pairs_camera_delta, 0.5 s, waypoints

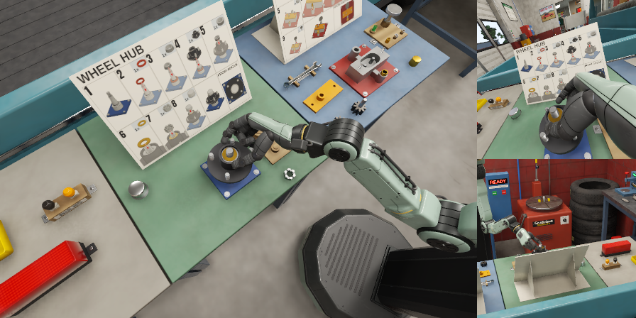R -17 -20 636, -73 53 43, -40 -84 37, 33, tips 19 21 149, 19 93 150, 8 53 85, -14 48 77. Camera 709, 1 -39 -92

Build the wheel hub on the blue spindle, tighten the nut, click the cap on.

position x=+36 y=-9 z=-2 rotation rx=+8.9 ry=-0.7 rz=-12.9 grip=-4 thumb thumb_x=+0 thumb_y=+2 thumb_z=+0 index index_x=+0 index_y=-3 index_z=+0 middle middle_x=+0 middle_y=-1 middle_z=+5 ring ring_x=+0 ring_y=+0 ring_z=+3
